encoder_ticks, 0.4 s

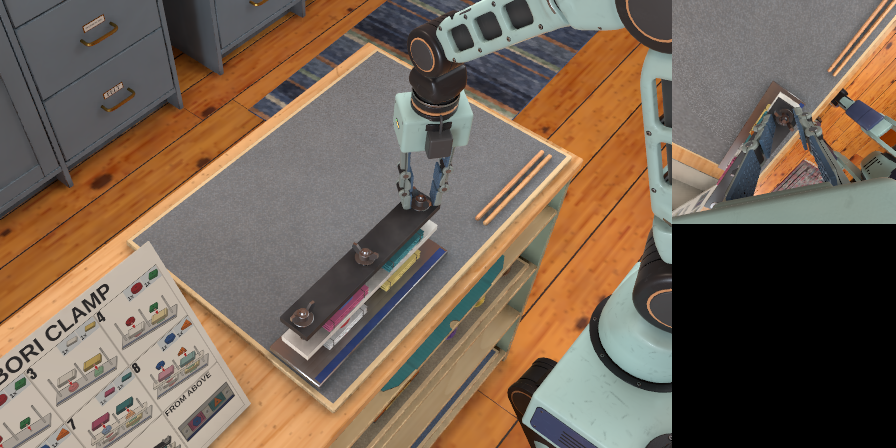R joints -16 15 -22 124 9 43 28, 410 -23 153, 0 1 -100, -63 -77 -1, 34. Torso joints 311. Base. Camera -1 648 1064, 40 -47 -79, -75 -66 0
1862,2215,1794,3455,2146,2538,2362,34,311,0,0,2048

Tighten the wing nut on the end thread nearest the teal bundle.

1764,2209,1688,3448,2171,2564,2340,34,310,0,0,2048
